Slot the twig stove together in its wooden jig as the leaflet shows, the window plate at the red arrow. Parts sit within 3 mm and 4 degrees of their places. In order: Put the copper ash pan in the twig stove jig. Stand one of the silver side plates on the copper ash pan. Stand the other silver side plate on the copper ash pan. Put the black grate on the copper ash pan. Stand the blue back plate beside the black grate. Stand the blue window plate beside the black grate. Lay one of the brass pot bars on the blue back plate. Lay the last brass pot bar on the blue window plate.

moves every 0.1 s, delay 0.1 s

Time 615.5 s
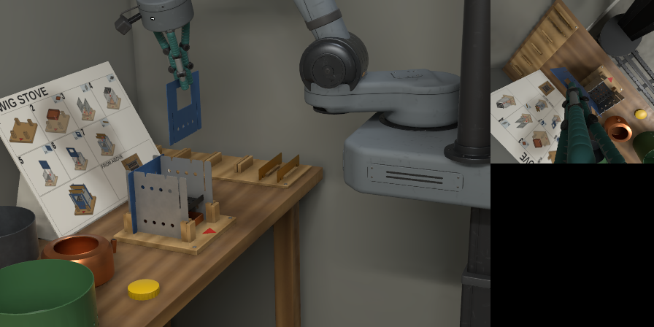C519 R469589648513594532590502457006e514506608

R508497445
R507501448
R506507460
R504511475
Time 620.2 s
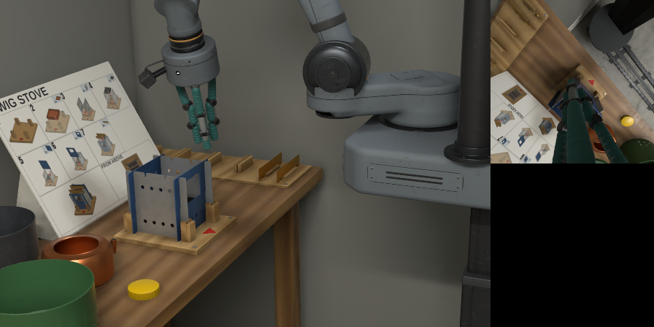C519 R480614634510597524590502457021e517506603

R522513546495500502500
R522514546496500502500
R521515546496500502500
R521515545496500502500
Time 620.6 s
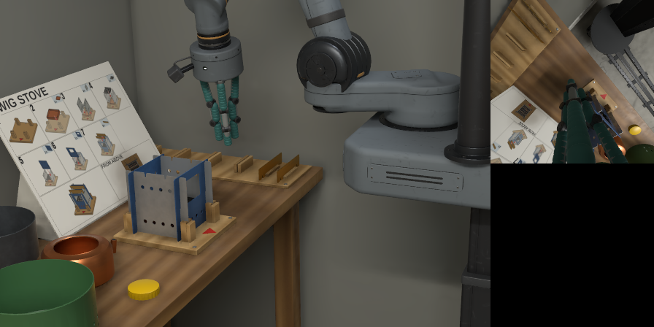C519 R489619652507598518590501457021e519506618

R521515545496500502500
R522516545496500502500
R522517546496500502500
R521518545496500502500
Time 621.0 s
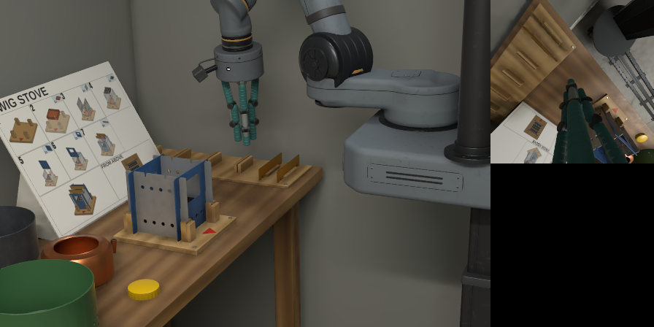C519 R500627674504599510590501457021e521508637

R520519544496500502500
R520522542496500502500
R518524539497500502500
R513523529498500502500
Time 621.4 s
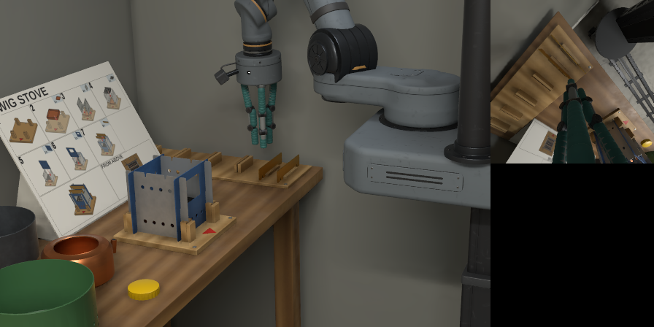C519 R508634691502600504590500457021e524515659

R508519516499500502500
R503511506
hold
hold
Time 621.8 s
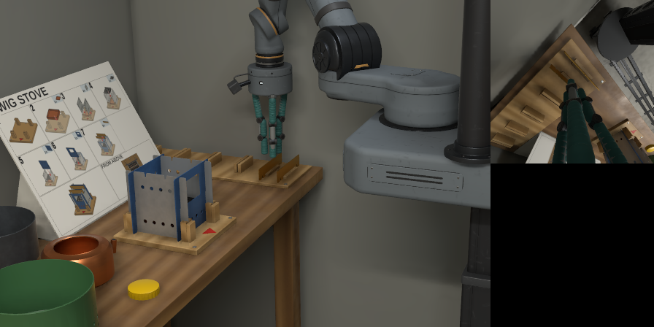C519 R513644702500600500590500457021e527521671

hold
R500507501
R499514501
R499516501
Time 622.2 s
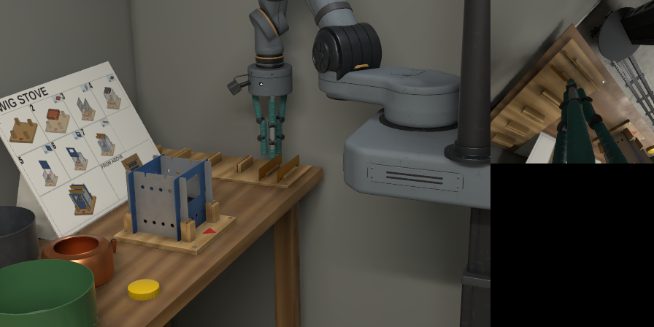C519 R513645702500600501590501457021e526522671

R500514500
R500508500500500500500
hold
R500500500
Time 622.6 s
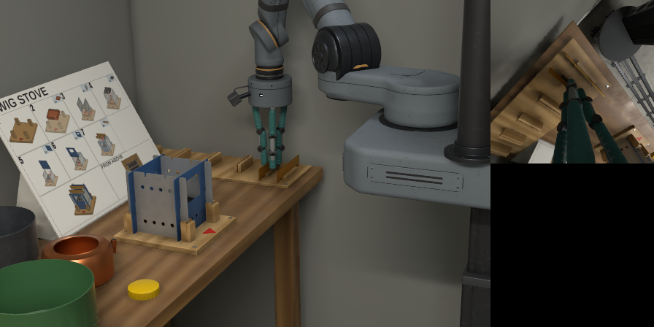C519 R513651702500600501590500457021e525526674

hold
R500500500500500500479
hold
hold
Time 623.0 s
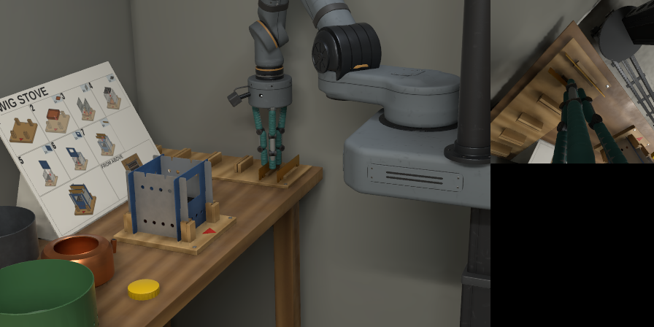C519 R513651702500600501590501457019e525526674

hold
hold
hold
hold
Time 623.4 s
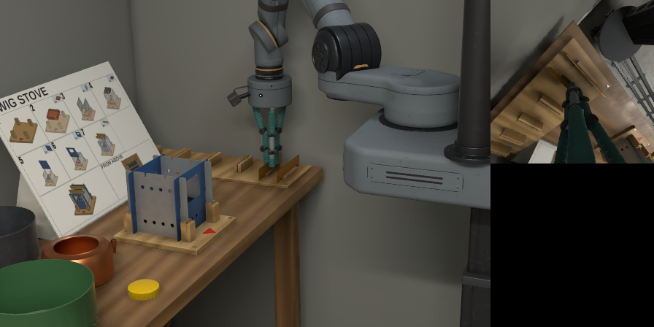C519 R513651702500600501590501457007e525526674

hold
hold
hold
R499489499
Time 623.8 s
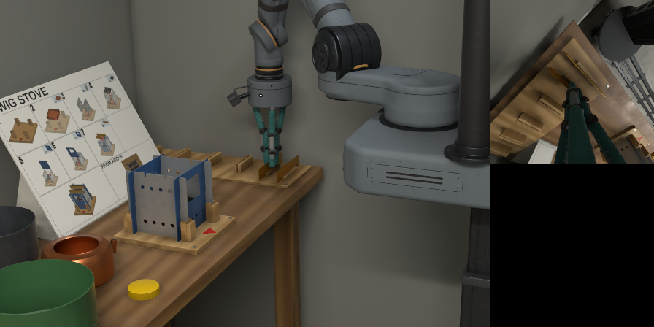C519 R513651702500600501590501457006e525526674

R497477495
R489471484
R481471472
R475473466
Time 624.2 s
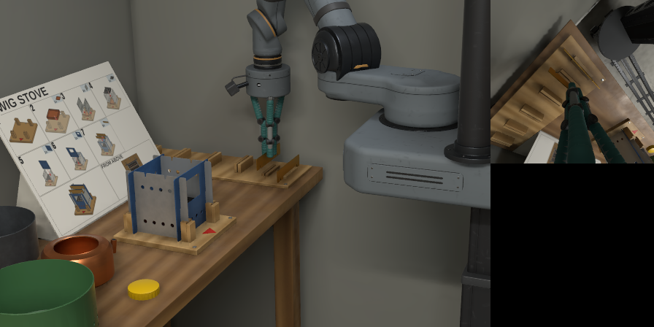C519 R511643699499600501590501457006e525520668

R473475464
R473477463
R473479462
R473479462
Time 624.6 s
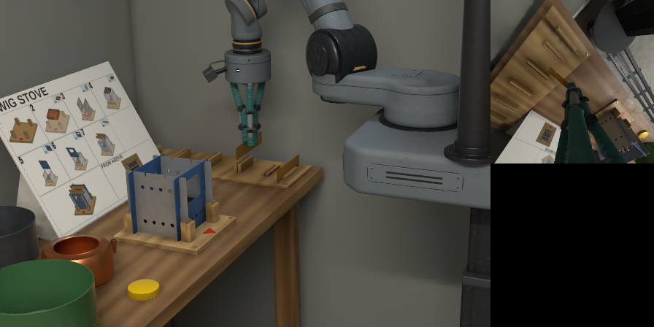C519 R499631684500600501590501457006e521513651

R473479462
R472480462
R472480462
R472480461
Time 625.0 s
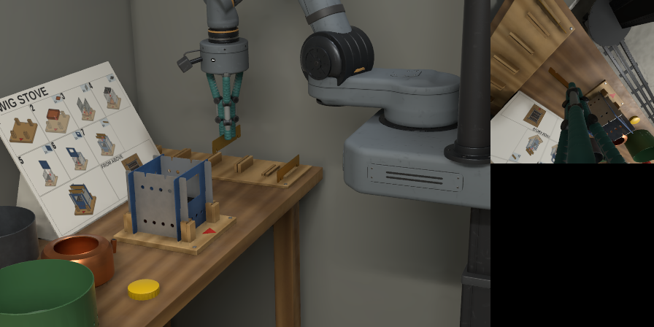C519 R489623669500600501590501457006e519509636

R472481461
R472482462
R471483461
R471485461
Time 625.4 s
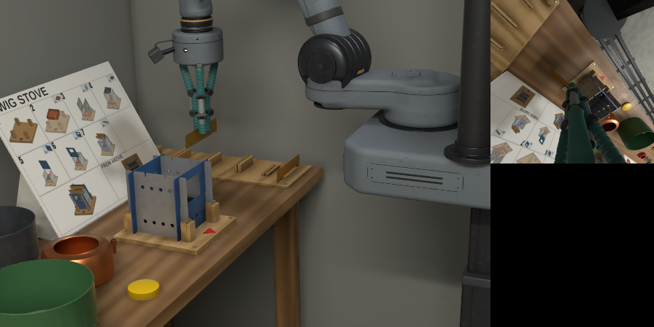C519 R475613650500600501590501457006e517507624

R471488460
R471495460
R473503463
R481512475
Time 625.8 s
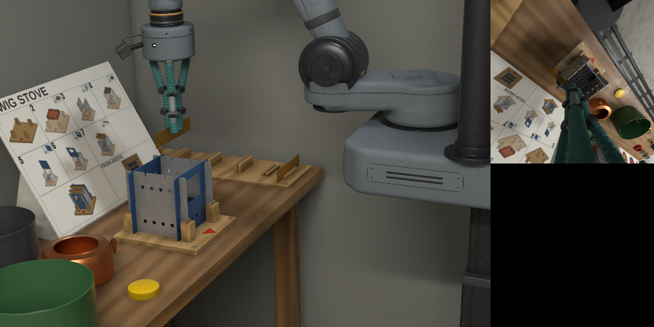C519 R462609633500600501590500457006e511508614

R491517488
R497512497
hold
hold
